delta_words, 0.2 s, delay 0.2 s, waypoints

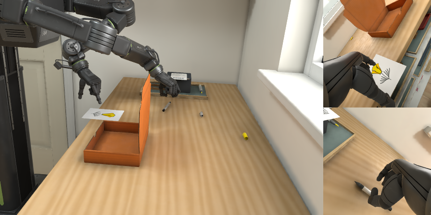R 54 405 1212, 6 100 3, 97 -5 -26, 9, tips 14 24 90, 15 55 92, 5 36 62, -8 34 55, -18 33 50. L -257 387 1091, 0 100 1, -87 0 49, 61, tips 14 10 104, 13 -89 104, 5 -38 64, -8 -34 56, -18 -33 51. Base. Camera 443, 2 35 94, 100 -5 0

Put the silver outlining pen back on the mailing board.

R left 10 up 40 near 30 open 1t499500500i501501500m500500500r500500499l500500499 L up 1 tipaway 0 open 1t500501500i500500500m500501498r500500499l500500500 B500499500
